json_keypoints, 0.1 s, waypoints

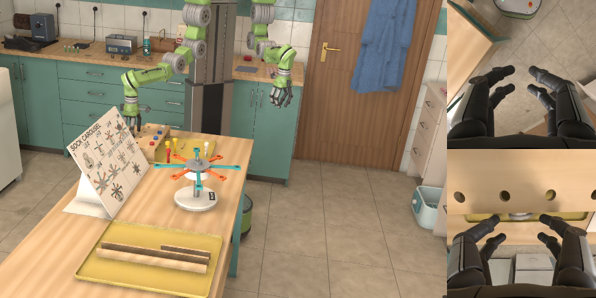R 322 -623 931, 0 0 -100, 81 -58 0, 65, tips 19 -44 147, 18 38 147, -18 38 147, -18 -38 147. L 491 86 1052, -1 0 -100, -10 100 0, 22, tips 18 19 147, 18 -19 147, -18 -19 146, -18 19 146. Base. Camera 2251 -1226 1809, -79 45 -43, 47 88 7
{"right": {"points": [322.4, -622.9, 1051.4, 287.8, -598.0, 931.4, 357.0, -647.9, 931.4], "thumb": [18.6, -43.6, 146.8], "index": [18.4, 37.8, 146.7], "middle": [-18.4, 37.5, 146.9], "ring": [-18.4, -37.5, 147.0]}, "left": {"points": [491.2, 85.8, 1171.8, 488.5, 106.9, 1051.8, 492.6, 64.9, 1051.8], "thumb": [18.3, 19.2, 146.7], "index": [18.4, -19.1, 146.6], "middle": [-18.4, -19.3, 146.2], "ring": [-18.4, 18.9, 146.2]}, "base": [0.0, 0.0, 0.000]}

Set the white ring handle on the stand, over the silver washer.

{"right": {"points": [322.4, -622.1, 1043.2, 289.1, -600.0, 922.9, 355.9, -647.0, 923.6], "thumb": [18.7, -44.6, 146.8], "index": [18.4, 35.9, 146.6], "middle": [-18.4, 37.4, 146.9], "ring": [-18.4, -37.3, 147.0]}, "left": {"points": [490.9, 85.6, 1171.9, 487.9, 106.4, 1051.9, 492.6, 65.2, 1051.8], "index": [18.4, -19.4, 146.8], "middle": [-18.4, -19.5, 146.2], "ring": [-18.4, 19.0, 146.2]}, "base": [0.2, 0.2, 0.000]}
